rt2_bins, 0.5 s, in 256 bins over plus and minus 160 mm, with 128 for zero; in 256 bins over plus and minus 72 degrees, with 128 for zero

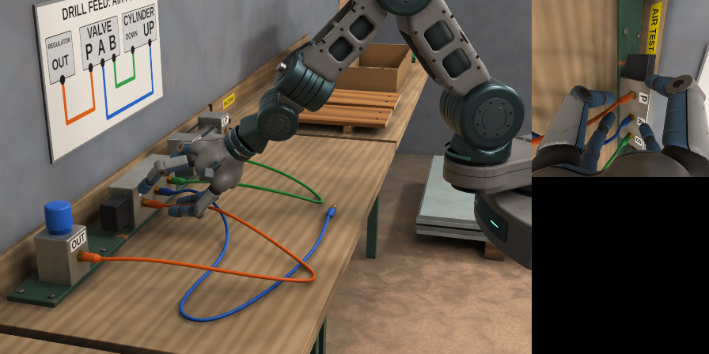R 744 13 926, 72 -24 -65, 22 -82 54, 71, tips 0 -27 157, 65 0 157, 0 64 157, -26 0 157. Base. Camera 625 1302 1445, -4 -94 -35, -100 4 -1

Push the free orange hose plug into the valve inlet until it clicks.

0 132 127 124 128 127 127 176 128 128 128 114 128 128 128 114 128 128 128 128 128 128 128
